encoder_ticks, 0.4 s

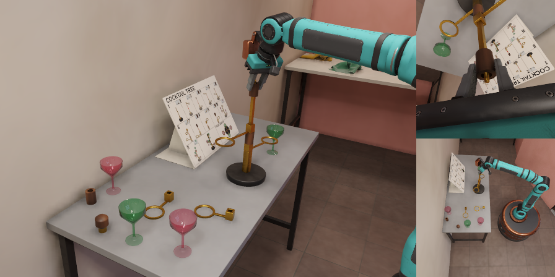R joints -3 -5 92 -8 68 19, 698 1 359, 41 -11 -90, 26 97 0, 30. Camera -118 902 707, 69 -59 -42, -64 -77 4
2019,1995,3098,1960,2823,2263,30

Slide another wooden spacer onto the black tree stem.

1996,1933,3212,1848,2593,2352,29
